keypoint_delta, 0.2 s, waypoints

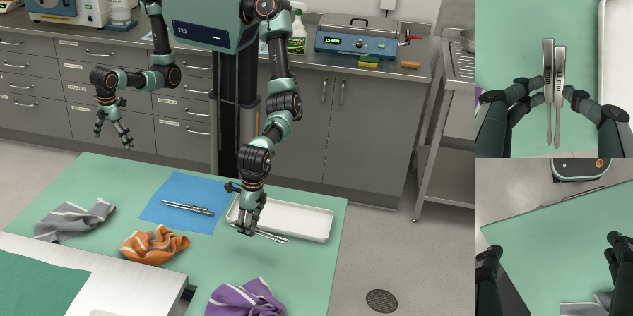R -433 926 1529, 0 100 0, 87 0 -50, 126, tips 0 -75 146, 12 74 147, -12 74 147. L 48 951 1093, 0 100 0, 50 0 87, 20, tips 0 19 145, 12 -19 146, -12 -18 146. Base. Camera 1884, 1 55 84, 100 -1 0

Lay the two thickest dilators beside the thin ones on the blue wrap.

R500500500 L493498506496501486505501516t500478491i500517493m500518493 B500500500
